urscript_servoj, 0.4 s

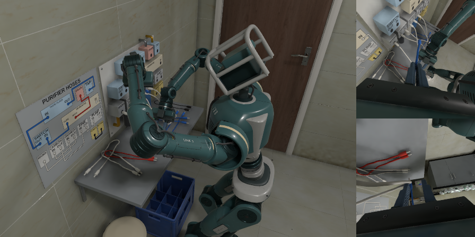R joints 111 31 -115 113 122 -30 149, 391 41 990, -3 68 -74, -100 -6 -2, 31. L joints 132 47 -94 99 131 -74 -12, 431 98 1248, 21 -57 -79, -94 -35 0, 5. Torso joints 375. Base. Camera -63 955 1763, 30 -78 -56, -93 -37 1
servoj([1.9401, 0.5323, -2.0125, 1.9806, 2.1329, -0.5299, 2.6038]) # right
rq_move(183) # right
servoj([2.2953, 0.8190, -1.6438, 1.7304, 2.2879, -1.2886, -0.2123]) # left
rq_move(244) # left
set_torso([0.375])
set_base([0.000, 0.000, 0.0000])

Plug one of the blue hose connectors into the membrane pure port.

servoj([1.8819, 0.4031, -2.0116, 1.9114, 2.1350, -0.5078, 2.6037]) # right
rq_move(191) # right
servoj([2.2940, 0.8261, -1.6431, 1.7321, 2.2887, -1.2891, -0.2168]) # left
rq_move(255) # left
set_base([0.000, 0.000, 0.0004])
